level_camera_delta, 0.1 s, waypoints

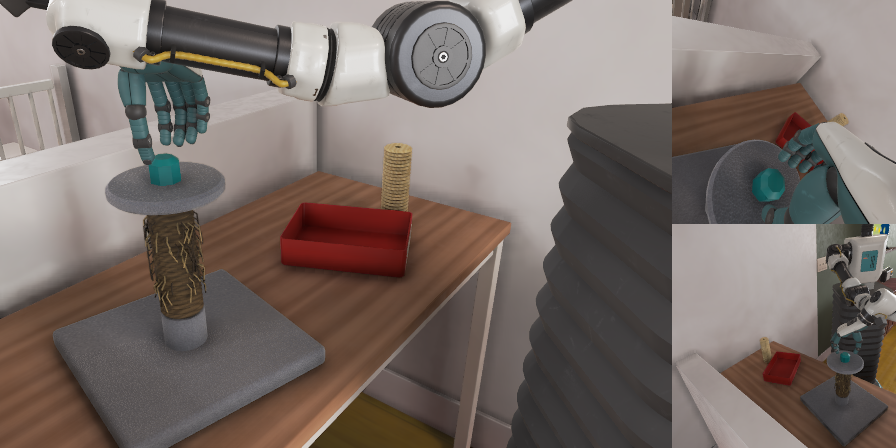R -212 212 653, 0 100 0, 12 0 99, 52, tips 15 13 124, 21 80 125, 4 81 125, -12 81 122, -27 83 109. Base. Camera 536, 1 44 90, 100 -1 0

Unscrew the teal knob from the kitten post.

R500525500500520500499t500499500i500500500m500500500l500500500 B500501500
